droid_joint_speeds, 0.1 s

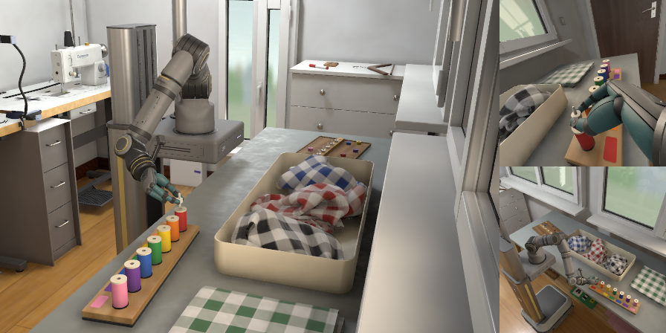R joints 64 56 -32 100 124 70 -68, 225 -498 103, 87 6 -48, 7 -100 -1, 4, tips 13 27 104, 13 50 105, 6 38 52. Torso joints 554. Base. Camera 723 -1545 580, -28 91 -32, 95 30 2

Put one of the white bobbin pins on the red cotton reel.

[0.00, 0.00, 0.00, 0.00, 0.00, 0.00, 0.00, 1.00, 0.000, 0.000, 0.000, 0.000, 0.000, 0.000, 0.000, 0.000, 0.000, 0.000, 0.000, 0.000, 0.00]
